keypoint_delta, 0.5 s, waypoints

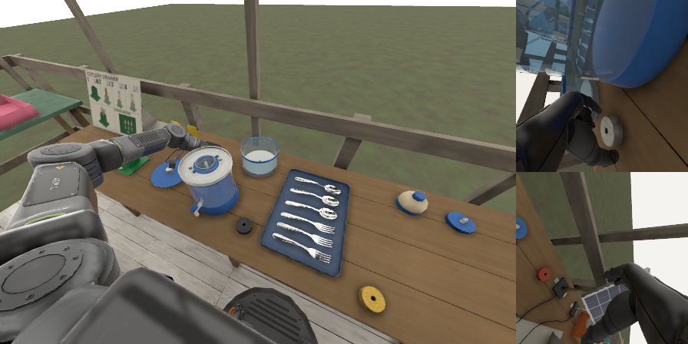R 759 255 106, 62 76 -20, 31 0 95, 96, tips 15 -12 123, 21 106 124, 4 106 125, -13 107 122, -28 104 102. L -180 545 557, 28 82 50, -88 0 48, 48, tips 15 -4 124, 15 -90 126, 6 -43 75, -10 -40 66, -21 -39 60. Base. Head 24 45. Camera 576, -2 75 67, 100 2 0

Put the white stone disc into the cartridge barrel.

R500500500500500500500500500t500500500i500500500 L504511507502499497495500502t500498500i500502500m500500500r500500500l500501499 B500500500
